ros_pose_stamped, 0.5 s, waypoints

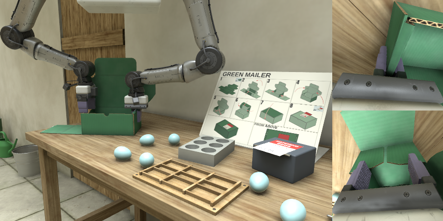R -78 -172 100, -1 1 -100, -99 16 1, 77. L -37 49 56, -1 0 -100, -16 -99 0, 9. Base. Camera 1044 96 291, -98 7 -18, 8 100 0
right_pose: {position: {x: -0.0780, y: -0.1722, z: 0.0997}, orientation: {x: 0.647, y: -0.762, z: -0.008, w: 0.002}}
right_gripper: {position: 0.0773}
left_pose: {position: {x: -0.0371, y: 0.0487, z: 0.0557}, orientation: {x: -0.997, y: 0.082, z: 0.003, w: 0.001}}
left_gripper: {position: 0.0089}
base: {forward: 0.0000, left: 0.0000, turn_left: 0.000}

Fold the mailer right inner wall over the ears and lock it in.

right_pose: {position: {x: -0.0742, y: -0.1741, z: 0.0930}, orientation: {x: 0.647, y: -0.762, z: -0.008, w: 0.006}}
right_gripper: {position: 0.0784}
left_pose: {position: {x: -0.0358, y: 0.0496, z: 0.0335}, orientation: {x: -0.997, y: 0.082, z: 0.002, w: 0.000}}
left_gripper: {position: 0.0076}
